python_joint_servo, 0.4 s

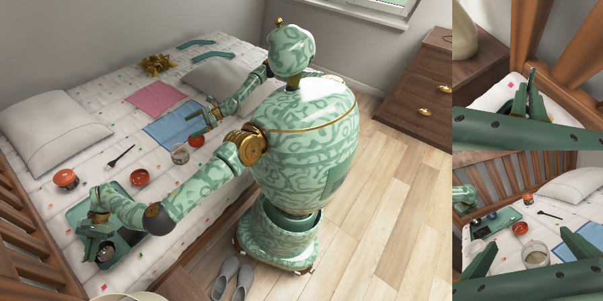R joints 105 6 -107 105 9 -38 -80, 502 213 211, 35 88 -32, 93 -38 0, 110. L joints -10 78 12 77 73 -117 -22, 287 783 113, -50 64 -58, 79 62 0, 7. Torso joints 125. Base. Camera -158 587 923, 48 -44 -76, -65 -76 2
right.servo_j([1.829, 0.105, -1.872, 1.840, 0.157, -0.655, -1.398])
right.gripper.move(0.110)
left.servo_j([-0.169, 1.362, 0.217, 1.352, 1.281, -2.048, -0.377])
left.gripper.move(0.007)
torso.move(0.125)
base.move(0.000, 0.000, 0.000)

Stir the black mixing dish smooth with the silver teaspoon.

right.servo_j([1.833, 0.105, -1.871, 1.843, 0.161, -0.657, -1.398])
left.servo_j([-0.059, 1.387, 0.085, 1.335, 1.317, -2.122, -0.293])
left.gripper.move(0.000)
torso.move(0.124)
